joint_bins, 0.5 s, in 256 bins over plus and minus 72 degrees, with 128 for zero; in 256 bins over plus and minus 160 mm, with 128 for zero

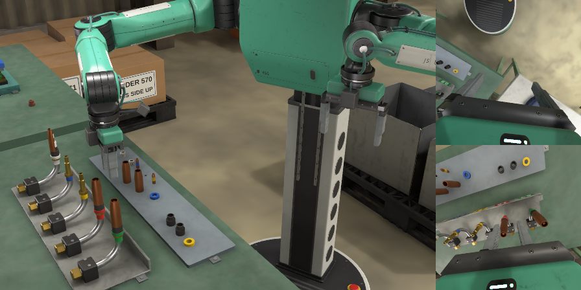R joints 83 37 -86 85 -96 89 -101, 667 -215 213, 1 0 -100, 52 85 0, 38. L joints 90 65 -76 130 99 -100 66, 426 282 331, 0 0 -100, 0 100 0, 110. Torso joints 738. Base. Camera 1501 606 884, -75 -47 -47, -52 85 -1

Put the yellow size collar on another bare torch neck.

120 118 122 135 120 120 113 88 128 128 128 128 128 128 128 255 128 128 128 128
